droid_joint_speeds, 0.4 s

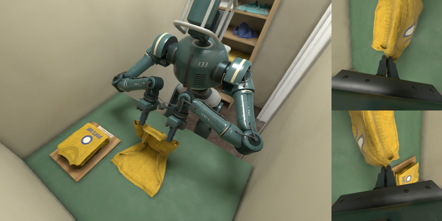R joints 59 23 -60 126 40 -115 -15, 425 -71 966, 51 -1 -86, 86 0 51, 4. L joints 70 34 -72 129 50 -104 -7, 419 93 961, 50 -1 -87, -87 1 -50, 6. Torso joints 376. Base. Camera 801 323 1633, -56 -38 -73, -59 81 3

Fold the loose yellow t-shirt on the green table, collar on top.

[0.02, 0.01, 0.01, -0.09, 0.00, 0.07, -0.06, 0.98, 0.01, 0.00, 0.01, -0.09, 0.00, 0.05, -0.07, 0.97, 0.000, -0.025, 0.000, 0.000]
